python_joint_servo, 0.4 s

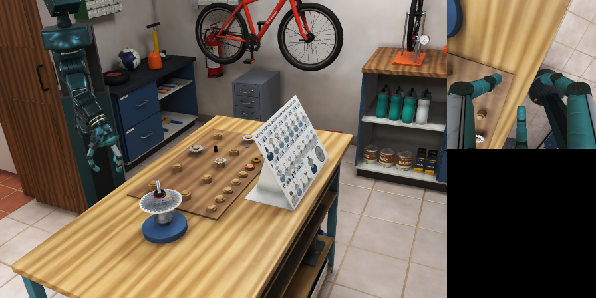R joints -11 54 83 18 -100 161, 627 137 150, 0 0 -100, -78 -62 0, 77, tips 0 -47 152, 41 23 152, -41 23 153. Torso joints 590. Base. Camera 2024 304 849, -88 16 -45, 21 97 -7
arm.servo_j([-0.187, 0.946, 1.441, 0.309, -1.741, 2.812])
arm.gripper.move(0.077)
arm.move_thumb(0.000, -0.047, 0.152)
arm.move_index(0.041, 0.023, 0.152)
arm.move_middle(-0.041, 0.023, 0.153)
torso.move(0.590)
base.move(0.000, 0.000, 0.000)

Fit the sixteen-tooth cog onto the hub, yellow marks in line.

arm.servo_j([-0.189, 0.951, 1.420, 0.308, -1.728, 2.808])
arm.gripper.move(0.078)
arm.move_thumb(0.000, -0.048, 0.153)
arm.move_index(0.041, 0.024, 0.152)
arm.move_middle(-0.041, 0.024, 0.153)
base.move(-0.054, 0.002, -0.077)
